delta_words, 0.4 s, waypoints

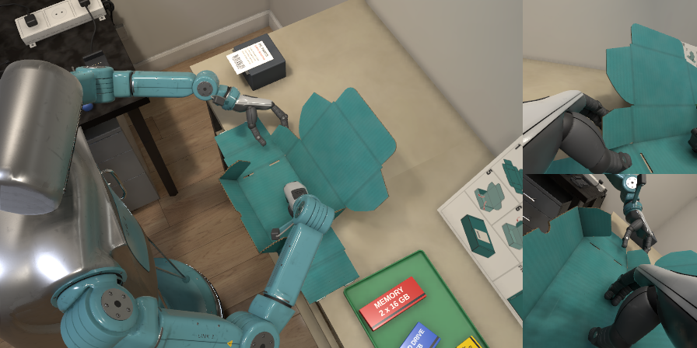R 16 1192 515, 0 100 1, -21 -1 98, 48, tips 16 15 124, 21 78 125, 4 78 125. L -35 1173 724, 38 58 -72, -88 0 -47, 48, tips 16 -15 125, 21 -79 125, 4 -78 125. Base. Camera 1209, -5 89 46, 100 6 0

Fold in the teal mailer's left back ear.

R down 11 near 3 tipaway 0 close 15t500504500i499499500m500499500 L left 9 up 19 near 41 tipaway 0 open 1t499500500i500500500 B500500500
